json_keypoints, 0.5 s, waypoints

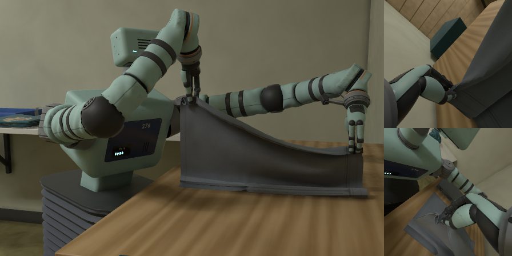R 410 8 238, 0 0 -100, -49 87 0, 0, tips 11 35 104, 18 46 105, 4 48 105. L 743 253 120, 6 -8 -100, -59 80 -10, 1, tips 12 -28 104, 18 -42 106, 3 -41 106. Base. Camera 1259 -774 325, -73 67 -14, 68 73 0
{"right": {"points": [409.7, 8.7, 358.4, 414.6, -0.5, 238.4, 404.7, 16.9, 238.4], "thumb": [11.1, 35.1, 103.7], "index": [17.9, 46.4, 104.7], "middle": [3.6, 47.6, 105.1]}, "left": {"points": [735.7, 262.2, 239.2, 736.3, 261.6, 118.8, 748.7, 244.6, 120.8], "thumb": [12.3, -28.0, 104.5], "index": [18.3, -42.4, 105.6], "middle": [3.0, -41.0, 105.6]}, "base": [0.0, 0.0, 0.000]}

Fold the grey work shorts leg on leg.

{"right": {"points": [429.1, -18.3, 376.4, 432.5, -27.5, 256.4, 425.7, -8.7, 256.4], "thumb": [17.8, 68.5, 83.4], "index": [16.4, 24.5, 93.1], "middle": [4.1, 35.2, 98.8]}, "left": {"points": [734.5, 264.6, 254.3, 745.4, 249.5, 135.3, 756.9, 233.8, 140.1], "thumb": [17.9, -64.8, 84.0], "index": [13.9, -16.0, 89.5], "middle": [4.8, -28.0, 97.5]}}
